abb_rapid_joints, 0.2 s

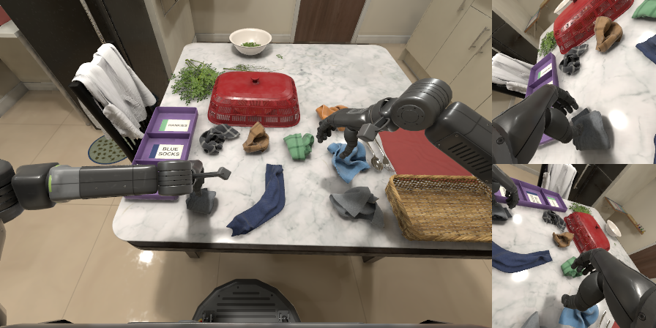R joints 52 60 -48 114 69 -67 11, 464 -232 207, 0 0 -100, 82 57 0, 57, tips 15 11 124, 21 82 125, 4 83 125, -13 83 122, -27 85 109. L joints 67 43 -97 117 28 -77 93, 422 143 63, -4 -1 -100, -99 -11 4, 30, tips 14 -24 124, 21 -69 126, 4 -70 125, -12 -70 122, -27 -72 109. Torso joints 320. Base. Head 0 52. Camera 78 -1 643, 60 0 -80, 0 -100 0
T_ROB_R: MoveAbsJ [52.3,59.8,-48.4,113.5,68.7,-66.6,10.6], vmax, fine, tool0;
T_ROB_R: g_MoveTo 56.5;
T_ROB_R: Set_thumb [14.6,10.8,124.4];
T_ROB_R: Set_index [21.3,81.8,125.4];
T_ROB_R: Set_middle [4.1,82.8,125.2];
T_ROB_R: Set_ring [-12.5,82.9,121.6];
T_ROB_R: Set_little [-27.4,84.6,109.2];
T_ROB_L: MoveAbsJ [67.2,43.1,-96.9,117.3,27.7,-76.9,92.7], vmax, fine, tool0;
T_ROB_L: g_MoveTo 30.4;
T_ROB_L: Set_thumb [14.4,-24.1,124.2];
T_ROB_L: Set_index [21.1,-69.4,125.6];
T_ROB_L: Set_middle [4.0,-69.5,125.2];
T_ROB_L: Set_ring [-12.4,-70.1,121.8];
T_ROB_L: Set_little [-27.4,-71.9,109.4];
Set_torso [319.9];
Set_base [0.0,0.0,0.0];
Set_head [0.0,51.9];

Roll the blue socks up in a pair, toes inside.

T_ROB_R: g_MoveTo 56.1;
T_ROB_R: Set_thumb [14.6,10.9,124.4];
T_ROB_R: Set_index [21.2,81.9,125.4];
T_ROB_R: Set_middle [4.1,83.0,125.3];
T_ROB_R: Set_ring [-12.5,83.0,121.6];
T_ROB_R: Set_little [-27.8,84.3,109.1];
T_ROB_L: MoveAbsJ [65.3,44.5,-99.5,122.5,17.5,-77.9,95.2], vmax, fine, tool0;
T_ROB_L: g_MoveTo 32.9;
T_ROB_L: Set_thumb [15.4,-22.9,124.2];
T_ROB_L: Set_index [21.1,-70.9,125.6];
T_ROB_L: Set_middle [4.0,-70.3,125.1];
T_ROB_L: Set_ring [-12.4,-70.8,121.7];
T_ROB_L: Set_little [-27.4,-73.4,109.4];
Set_base [-0.2,0.2,0.0];
Set_head [-0.1,51.8];
